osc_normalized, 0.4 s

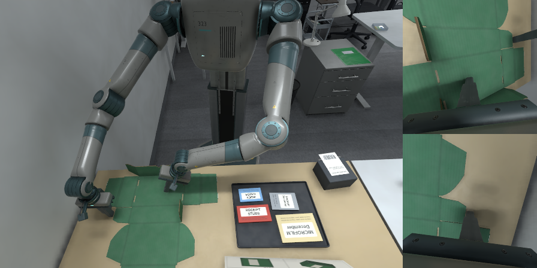R 739 -366 12, 0 0 -100, 26 -97 0, 0. L 569 -161 15, 12 -44 -89, 23 -86 45, 0. Base. Camera 924 197 883, -62 -25 -74, -28 96 -9

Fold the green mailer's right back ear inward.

[-0.015, 0.056, 0.011, -0.002, -0.005, 0.008, 1.00, 0.002, 0.000, -0.002, 0.000, 0.000, 0.000, 0.99, 0.000, 0.000, 0.000]
